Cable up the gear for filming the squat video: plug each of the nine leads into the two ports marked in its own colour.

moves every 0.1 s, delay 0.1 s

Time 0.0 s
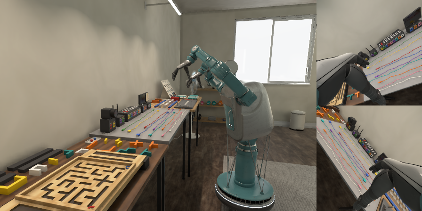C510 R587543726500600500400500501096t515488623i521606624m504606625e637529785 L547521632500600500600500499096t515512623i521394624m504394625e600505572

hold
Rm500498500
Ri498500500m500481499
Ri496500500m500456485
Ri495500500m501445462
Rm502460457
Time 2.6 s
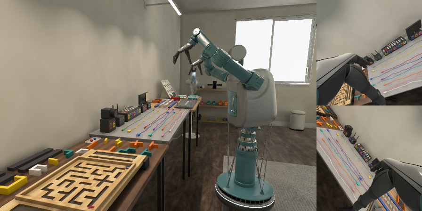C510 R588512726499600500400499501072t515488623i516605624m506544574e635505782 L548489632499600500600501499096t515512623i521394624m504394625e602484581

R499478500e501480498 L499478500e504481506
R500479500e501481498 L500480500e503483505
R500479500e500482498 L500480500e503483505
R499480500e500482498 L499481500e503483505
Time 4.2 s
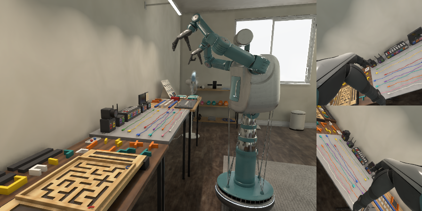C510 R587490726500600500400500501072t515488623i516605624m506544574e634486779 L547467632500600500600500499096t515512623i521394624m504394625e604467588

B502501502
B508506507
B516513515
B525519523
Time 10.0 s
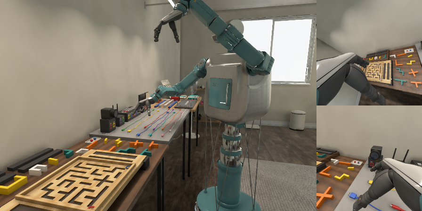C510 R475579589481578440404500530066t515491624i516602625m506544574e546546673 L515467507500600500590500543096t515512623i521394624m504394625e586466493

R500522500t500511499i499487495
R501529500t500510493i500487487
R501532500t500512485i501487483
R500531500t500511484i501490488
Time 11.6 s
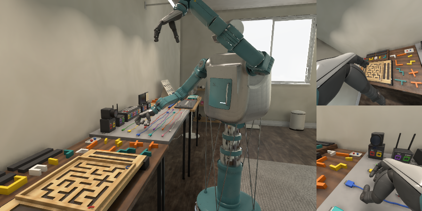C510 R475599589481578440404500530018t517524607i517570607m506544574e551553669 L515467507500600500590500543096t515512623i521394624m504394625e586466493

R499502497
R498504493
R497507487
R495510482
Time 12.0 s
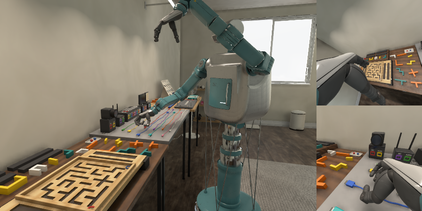C510 R474601586481578440404500530018t517524607i517570607m506544574e551555666 L515467507500600500590500543096t515512623i521394624m504394625e586466493

R493513478500501500500
R493514477
R494513479
R495513483
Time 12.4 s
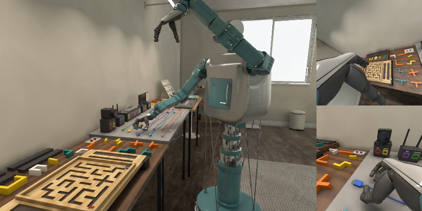C510 R471606578481578440405500530018t517524607i517570607m506544574e549558654 L515467507500600500590500543096t515512623i521394624m504394625e586466493

R497511488e497502485
R499509493e498501491
R499506497e499501494
R499504499e500501496
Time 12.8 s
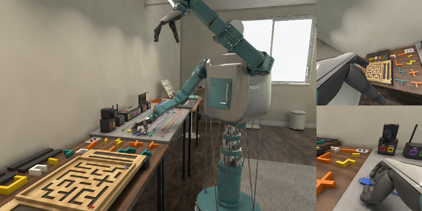C510 R470611574481578440405500530018t517524607i517570607m506544574e549558650 L515467507500600500590500543096t515512623i521394624m504394625e586467493

R499502500e500501498
Re500500499
hold
hold
Rt501503499i500498500
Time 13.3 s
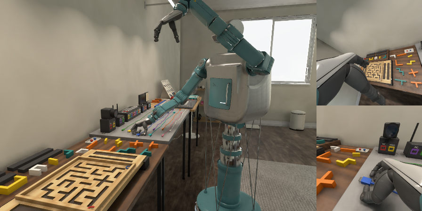C510 R470611573481578440405500530017t517524607i517570607m506544574e549558649 L515467507500600500590500543096t515512623i521394624m504394625e586466493

Rt501505499i500495500
Rt501505500
Ri500495500
Ri501495500
Rt500501500i501495500
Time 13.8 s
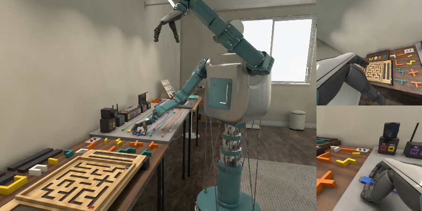C510 R470611573481578440405500530010t518529607i518564608m506544574e549558649 L515467507500600500590500543096t515512623i521394624m504394625e586467493

Rt500502500i501495500
Ri499500500
Rt500507496i501493496m500500499
Rt502515492i503485491m500500497
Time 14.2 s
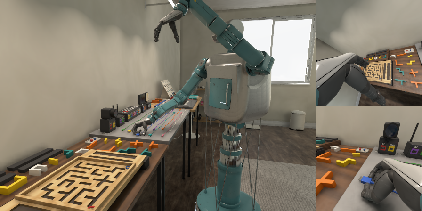C510 R470611573481578440405500530008t518530607i518562608m506544574e549558649 L515467507500600500590500543096t515512623i521394624m504394625e586466493

Rt503522487i505478486
R500499500m500500497
R500497500t502523487m500500497
R500493500m500500497
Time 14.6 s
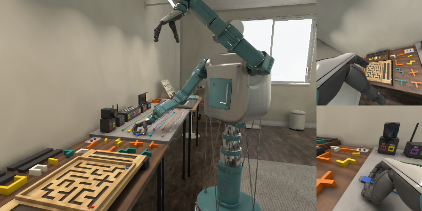C510 R470611573481578440405500530006t519531607i518561608m506544570e549558649 L515467507500600500590500543096t515512623i521394624m504394625e586466493

R500489500m500500497
R500485500
R500483500i505478485m500500497
R500486499
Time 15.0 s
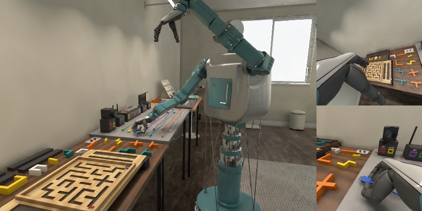C510 R470606573481578440405500530006t519531607i518561608m506544567e548557651 L515467507500600500590500543096t515512623i521394624m504394625e586466493

R500491500m500500497
R500496500
hold
Rm500501498
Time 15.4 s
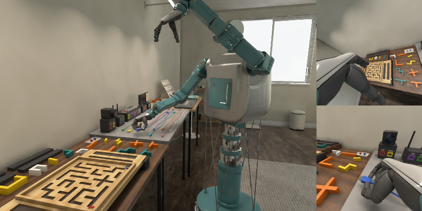C510 R470603573481578440405500530006t519531607i518561608m506545563e548557652 L515467507500600500590500543096t515512623i521394624m504394625e586466493

hold
R500499501500501500500
R500495504499502500500
R500488508498504501500
R499479515497508502500e503499514
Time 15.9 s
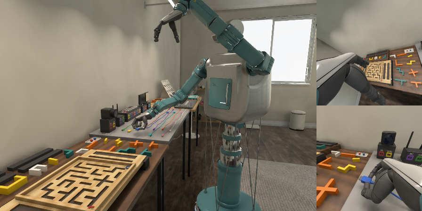C510 R470600575479577440406500533007t519531607i518561608m506545562e548557653 L515467507500600500590500543096t515512623i521394624m504394625e586466493

R499470522496512502500
R499466529495515503500
R499466532495517503500
R499470534496518503500
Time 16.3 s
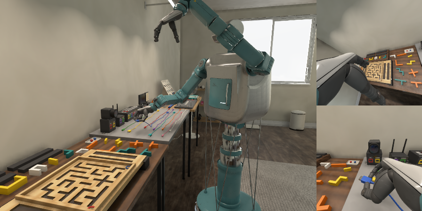C510 R469585588461571442417499555007t519531607i518561608m506545562e551557661 L515467507500600500590500543096t515512623i521394624m504394625e586467493

R498475534497518503500e507501510
R498480535498519503500e506500508
R498483535498519503500e505501505
R498486536499519503500e505502503
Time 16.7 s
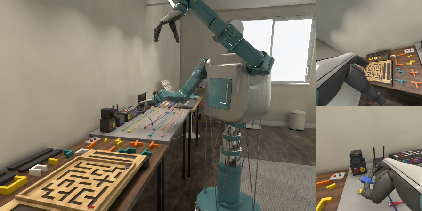C510 R467577602445568451432499574007t519531607i518561608m506545562e554558664 L515467507500600500590500543096t515512623i521394624m504394625e586466493

R498489536500519502500e504503501
R498494537500520501500e504502500
R498499539501520501500e503502500
R497502540501520500500e503501500
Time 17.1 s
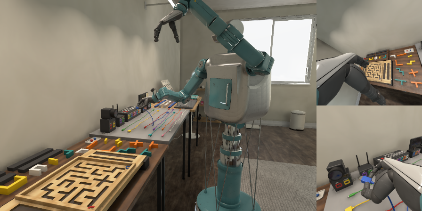C510 R466574621431566471459497591007t519531607i518561608m506545562e556558665 L515467507500600500590500543096t515512623i521394624m504394625e586467493

R497505540501519499500e502501499
R497505540501519499500e500501499
R498506540502519499500e499501499
R497507540502518498500e498499499
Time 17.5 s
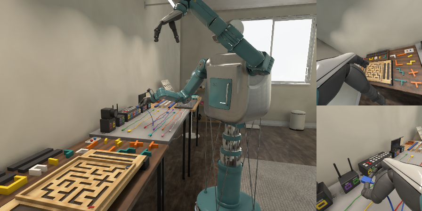C510 R465576639427568492486496599007t519531607i518561608m506545562e557559665 L515467507500600500590500543096t515512623i521394624m504394625e586467493

R497511541501517497500e498498500
R497516542501515496500e499498503
R497521542501512496500e500498505
R497525542501510495500e500498506
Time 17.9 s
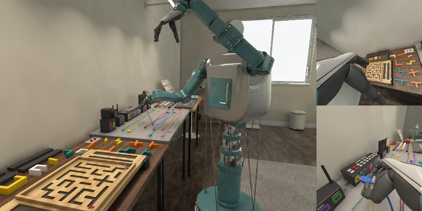C510 R464583655430571506504495600007t519531607i518561608m506545562e556558666 L515467507500600500590500543096t515512623i521394624m504394625e586467493

R498527541500509494500e499497505
R497527539500509494500
R495525537500508494500
R493523529500506495500
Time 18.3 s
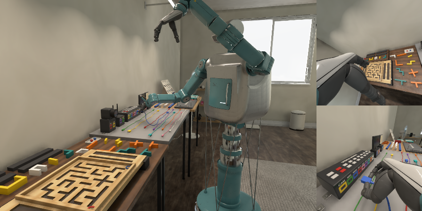C510 R463594673438577515517494598007t519531607i518561608m506545562e555557667 L515467507500600500590500543096t515512623i521394624m504394625e586467493

R491519522500504497500
R489515513
R489511507500501499500
R491507503
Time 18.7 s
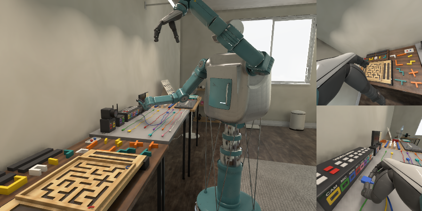C510 R459601679441579517520494598007t519531607i518561608m506545562e551555664 L515467507500600500590500543096t515512623i521394624m504394625e586467493

R494503501
hold
R499500500
hold
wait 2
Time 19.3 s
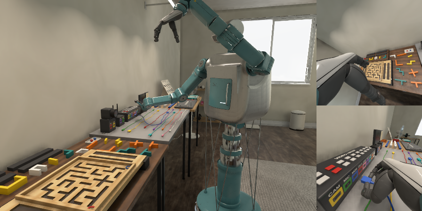C510 R457602680441579517520494598007t519531607i518561608m506545562e549555663 L515467507500600500590500543096t515512623i521394624m504394625e586467493

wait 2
R499501501
R496501502
R493501502
R492501503501500500500
R493500503
